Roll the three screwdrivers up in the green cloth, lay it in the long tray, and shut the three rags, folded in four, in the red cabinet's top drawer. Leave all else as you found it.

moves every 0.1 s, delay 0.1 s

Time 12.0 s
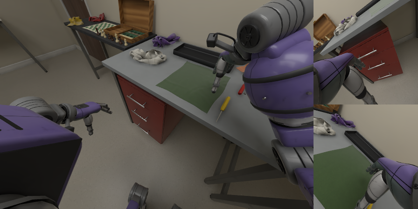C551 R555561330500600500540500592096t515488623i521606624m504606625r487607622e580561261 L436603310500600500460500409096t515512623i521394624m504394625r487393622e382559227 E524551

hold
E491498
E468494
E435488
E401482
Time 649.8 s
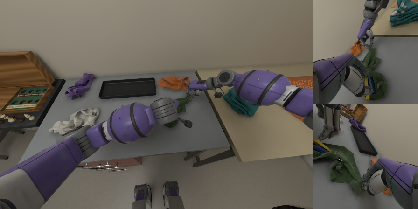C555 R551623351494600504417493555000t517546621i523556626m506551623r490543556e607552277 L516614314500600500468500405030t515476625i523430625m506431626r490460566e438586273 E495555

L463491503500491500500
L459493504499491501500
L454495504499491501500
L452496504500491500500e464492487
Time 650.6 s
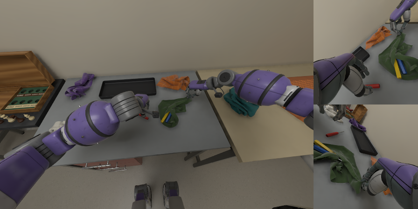C555 R551623351494600504417493555000t517546621i523556626m506551623r490543556e607551277 L484609317501600500491500400030t515476625i523430625m506431626r490460566e414582265 E495555

hold
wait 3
Lt500503500i500496501m500503498
Lt499513501i498484502m499515487
Lt500526501i496476501m499524470
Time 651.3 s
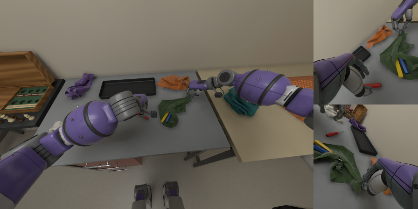C555 R551623351494600504417493555000t517546621i523556626m506551623r490543556e607551277 L483609317500600500491500400032t515478625i523427626m506433624r490460566e413581265 E495555

Lt500529499i495472498m500521461
Lt500523497i494481497m501507467
Lt500512497i495490497m501501483
Lm500501494
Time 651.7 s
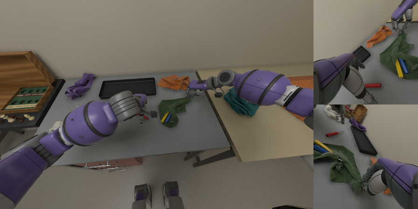C555 R551623351494600504417493555000t517546621i523556626m506551623r490543556e607551277 L483609317500600500491500400068t515509624i517397625m506456580r490460566e413581265 E495555

Lm500501496
Lt500493502i500502501
L504501500500496500500t500488502i500507502
L508502499500492500500t500489501i500511502
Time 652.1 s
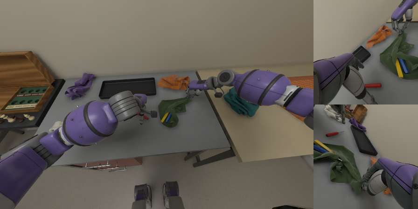C555 R551623351494600504417493555000t517546621i523556626m506551623r490543556e607551277 L483609317500600500492500400067t515509624i515396624m506457575r490460566e413581265 E495555

L513503499500488500500t500490499i500513500
L516504499500485500500t500492494i500511495
L516504499500484501500t500490488i500510489
L516504499500483501500t501489484i501511484
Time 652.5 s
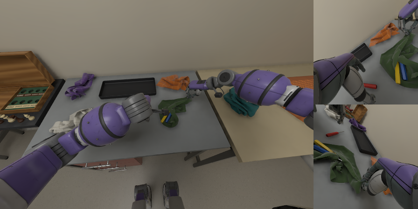C555 R551623351494600504417493555000t517546621i523556626m506551623r490543556e607551277 L489610316501600500510500401044t515494622i515413622m506457575r490460566e422585266 E495555

L515505499500483500500t501490487i501510487
L514505499500484500500t501488493i501510493e527505504
L511504499500486501500t501490498i501509499
L514501501501490499500t501496499i501505500e531513489
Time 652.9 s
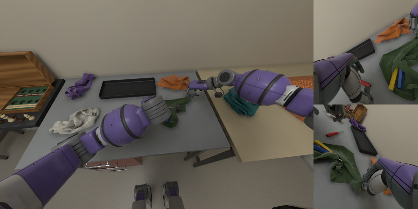C555 R551623351494600504417493555000t517546621i523556626m506551623r490543556e607551277 L495612316500600500534500406022t516479607i517427608m506457575r490460566e435589268 E495555

L513501501501490498500i501505500e557534454
L506505498500488501500t500501500e560532447
L503510495499487503500t500499500i500502500e538513472
L506508498500488502500t500496500e520501494
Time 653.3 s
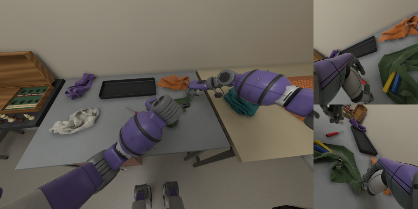C555 R551623351494600504417493555000t517546621i523556626m506551623r490543556e606552277 L499614316501600499549499413017t517477606i518433608m506457575r490460566e454598256 E495555

L508507499501489500500t500499500i500502500e518499497
L510507498500489500500i500501500e521500493
L510507498500490500500t500499500e521500492
R500500500 L510508498500490500500t500498500i500499500e520499493
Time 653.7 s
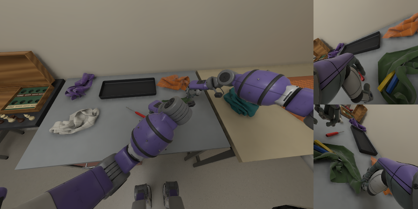C555 R551623351494600504417493555000t517546621i523556626m506551623r490543556e607551277 L503617315500600499563499422015t517475606i517434608m506457574r490460566e463599252 E495555

L508508499501490500500t500498500e518499494
L507508499501490500500e516498494
L505509498500490500500e515498495
L504508499500491500500
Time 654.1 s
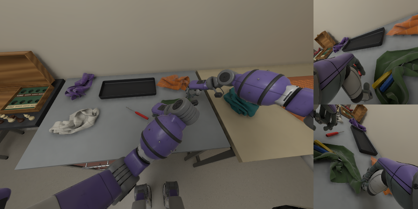C555 R551623351494600504417493555000t517546621i523556626m506551623r490543556e607552277 L506620314500600500574500432013t517473606i518433608m506457574r490460566e471598250 E495555

L502508499500492500500
L501508500500494500500
L500509500e499499501
L500509500500498500500e495500504
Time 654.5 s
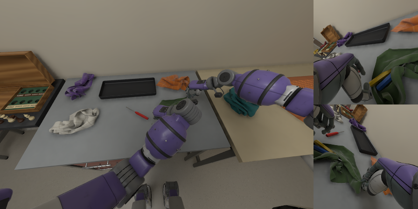C555 R551623351494600504417493555000t517546621i523556626m506551623r490543556e607551277 L507624314500600500580500441013t517473606i518433608m506457574r490460566e475597248 E495555

L500509500e495500504
L500507500500499500500e496500503
L500505500500499500500e496500504
Le497500503
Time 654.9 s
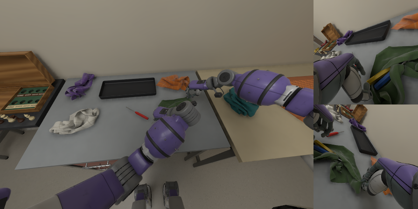C555 R551623351494600504417493555000t517546621i523556626m506551623r490543556e607551277 L507627314500600500581500442013t517473606i518433608m506457574r490460566e473597250 E495555

hold
L500500500
hold
hold
L500502501
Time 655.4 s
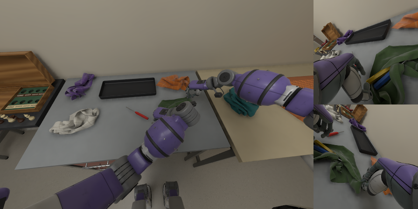C555 R551623351494600504417493555000t517546621i523556626m506551623r490543556e607551277 L507628314500600500582500442013t517473606i518433608m506457574r490460566e472597251 E495555

L501504501e496500504
L501506501e495499505
L500508501e495499504
L501508501e495499504
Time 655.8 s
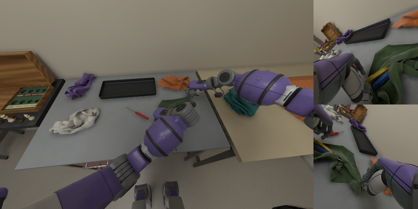C555 R551623351494600504417493555000t517546621i523556626m506551623r490543556e607552277 L507630314500600500582500442013t517473606i518433608m506457574r490460566e471597252 E495555

L500508500e495500504
L500507500e495500504
L500505501e496499504
Le498499503
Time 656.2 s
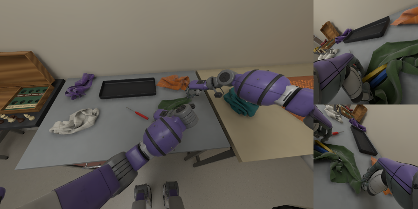C555 R551623351494600504417493555000t517546621i523556626m506551623r490543556e607552277 L507633314500600500582500442013t517473606i518433608m506457574r490460566e469597253 E495555

hold
hold
hold
hold
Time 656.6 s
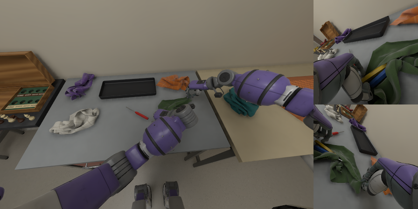C555 R551623351494600504417493555000t517546621i523556626m506551623r490543556e606552277 L507634315500600500582500442013t517473606i518433608m506457574r490460566e469597254 E495555

Lt500498500i500502500
Lt500495500i500505500
hold
Li501505500
Li501505500
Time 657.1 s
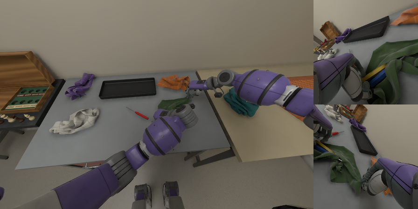C555 R551623351494600504417493555000t517546621i523556626m506551623r490543556e606552277 L507634315500600500582500442007t517469606i518437608m506457574r490460566e469597254 E495555

Lt501498500i501505500
Lt500498500i500505500
Lt500500499i500502499
Lt501496498i501505497m500500498r500500498
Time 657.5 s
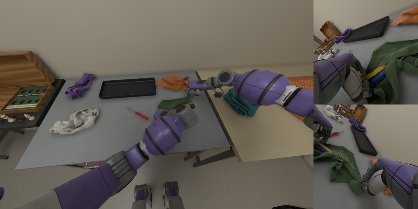C555 R551623351494600504417493555000t517546621i523556626m506551623r490543556e607552277 L507634315500600500582500442003t517468607i518441609m506457574r490460566e469597254 E495555

Lt501493497i501508496m500500497r500500497
Lt501492497i501508496m500500497r500500497
Lm500500497r500500497
Lt501492496m500500497r500500497
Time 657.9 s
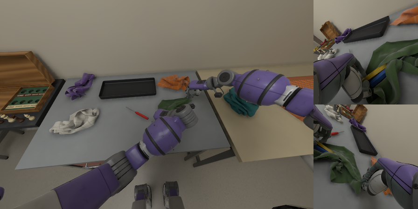C555 R551623351494600504417493555000t517546621i523556626m506551623r490543556e607552277 L507634315500600500582500442003t518468607i518443608m506457572r490460564e469597254 E495555

Lm500500497r500500497
Lm500500497r500500497
hold
Li502508496m500500497r500499497
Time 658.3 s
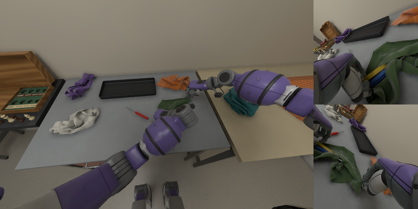C555 R551623351494600504417493555000t517546621i523556626m506551623r490543556e607552277 L507634315500600500582500442003t518467607i518442608m506456568r490459560e469597254 E495555

hold
L499500498m500500497
L498500496m500499498r500499499e495501501
L497500493e494503497
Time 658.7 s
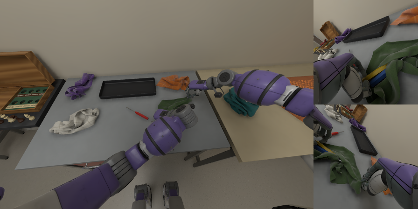C555 R551623351494600504417493555000t517546621i523556626m506551623r490543556e606552277 L507634314500600500582500442002t518467607i519442608m506456565r490459557e469597254 E495555

L495499491e497505490
L494499488e499507484
L493499488e499506483
L493500489e499506484
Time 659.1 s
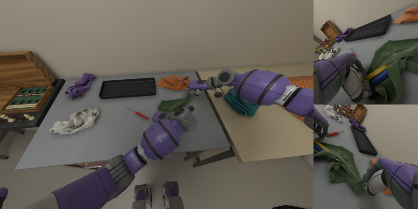C555 R551623351494600504417493555000t517546621i523556626m506551623r490543556e607551277 L505633311500600500582500442003t518467607i519442608m506456563r490458556e467599250 E495555

L493500490e499505485
L493500489e497505486
L493499489500501501500e495504488
L492500490500502500500e492504489
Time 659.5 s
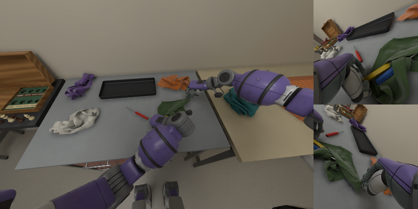C555 R551623351494600504417493555000t517546621i523557626m506551623r490543556e607551277 L502633306500600500582500442003t518467607i519442609m506456563r490458556e466601244 E495555

L492500490500503500500e489504490
L492500490500504500500
L493501489500505500500
L493500490500505500500
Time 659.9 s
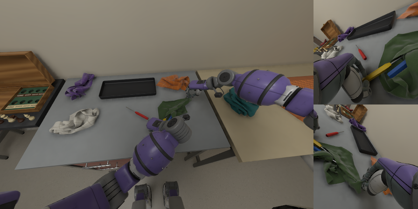C555 R551623351494600504417493555000t517546621i523556626m506551623r490543556e607551277 L499633301500600500579500439003t518467607i519442609m506456563r490458556e462603240 E495555

L492500490500505500500
L492500492500505500500
L494500494500504500500
L497500496
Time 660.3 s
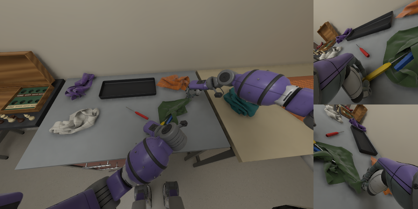C555 R551623351494600504417493555000t517546621i523556626m506551623r490543556e607552277 L496633298500600500574500433003t518467607i519442609m506456563r490458556e456604236 E495555

hold
hold
L500500500
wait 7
L498500499500501500500
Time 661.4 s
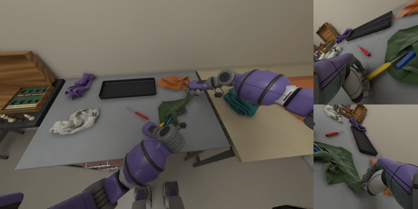C555 R551623351494600504417493555000t517546621i523556626m506551623r490543556e607551277 L495633297500600500573500432003t518467607i519442609m506456563r490458556e455604235 E495555

L490499497500505500500
L479498495500509500500
L468497495500513500500e456499492
L460497495500516500500e451496484
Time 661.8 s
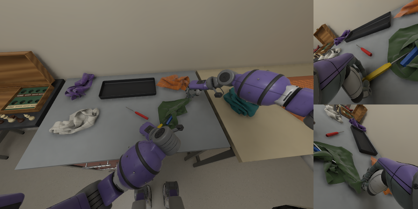C555 R551623351494600504417493555000t517546621i523556626m506551623r490543556e606552277 L490633295500600500568500427003t518467607i519442609m506456563r490458556e449604233 E495555

L456498496500517500500e450493477
L454499498500517500500e446487479
L452500502500517500500e440479485
L451501505500516500500e438471489
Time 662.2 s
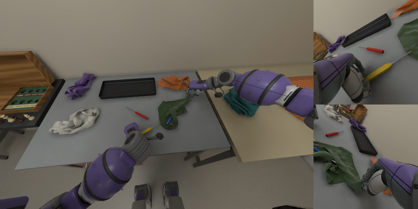C555 R551623351494600504417493555000t517546621i523556626m506551623r490543556e607551277 L473631294500600500549500413003t518467607i519442609m506456563r490458556e427601226 E495555

L452501506500516500500
L457501505500516500500
L463501503500512500500
L466501502500508500500
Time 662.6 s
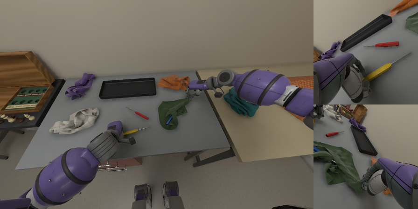C555 R551623351494600504417493555000t517546621i523556626m506551623r490543556e607552277 L453632296500600500526500404003t518467607i519442609m506456563r490458556e403588222 E495555

L471502502500505500500
L472503502500504500500
L474503501500504500500
L476503500501504500500
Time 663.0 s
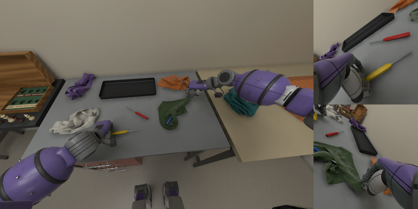C555 R551623351494600504417493555000t517546621i523556626m506551623r490543556e607552277 L440633297500600500517500401003t518467607i519442609m506456563r490458556e391576219 E495555

L479504500500504500500
L483504500500504500500e487480501
L487503500500503500500e490484501
L491503499500502500500
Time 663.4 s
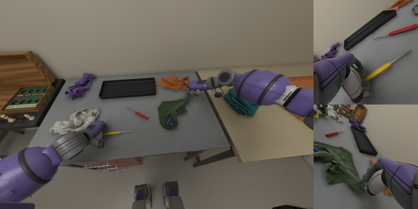C555 R551623351494600504417493555000t517546621i523556626m506551623r490543556e607552277 L431634297500600500511500401003t518467607i519442609m506456563r490458556e384567218 E495555

hold
hold
hold
hold
hold
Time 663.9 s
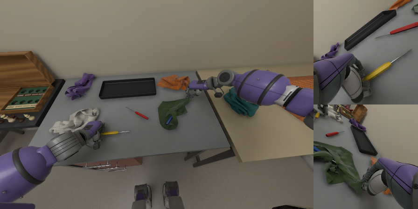C555 R551623351494600504417493555000t517546621i523556626m506551623r490543556e606551277 L429634297500600500509500400003t518467607i519442608m506456563r490458556e383564218 E495555

Lt500495498i500505497
Lt500499500i500501500
Lt500501500i500499500
L500503500t500502500i500499500
Lt500503500i500498500
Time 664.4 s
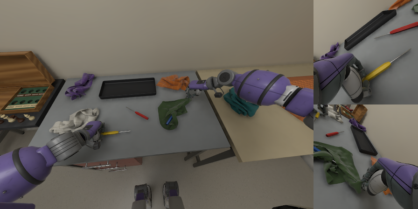C555 R551623351494600504417493555000t517546621i523556626m506551623r490543556e606552277 L429634297500600500509500400003t518467607i519441609m506456563r490458556e383564218 E495555

Lt500503500i500498500
Lt499507501i499491499m500501503r500501503
Lt499506500m500500506r500501505
Lt499503500i498494500m500500506r500501505
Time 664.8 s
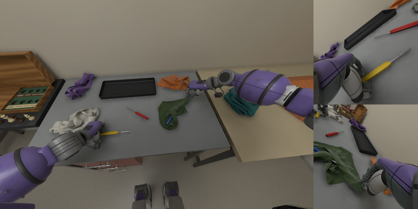C555 R551623351494600504417493555000t517546621i523556626m506551623r490543556e607551277 L429635297500600500509500400010t518472607i519437608m506456564r490458557e383564218 E495555

L500500500500501500500i499498500m500500506r500501506
Lm500501505
Lr500501503
Lm500500502
